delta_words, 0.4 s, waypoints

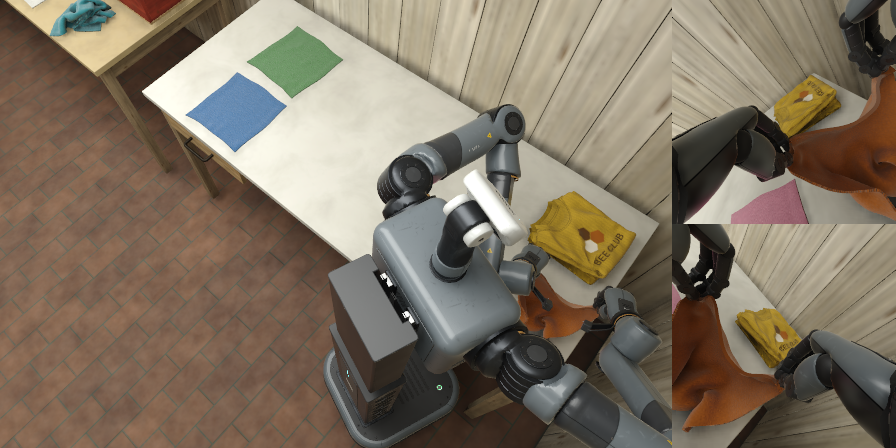R 614 1251 359, 3 100 8, 36 -9 93, 0, tips 16 50 119, 24 54 124, 6 55 124, -13 50 121. L 455 1253 464, 6 99 8, -66 11 -75, 1, tips 19 -43 121, 25 -60 125, 6 -60 125, -13 -53 121. Base. Camera 2230, -4 90 44, 100 4 0

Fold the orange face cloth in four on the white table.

R up 9t506523487i498481491m500490495r500500500 L up 9 tipaway 0 close 1t503471484i498522490m500512494r500499500 B500500500
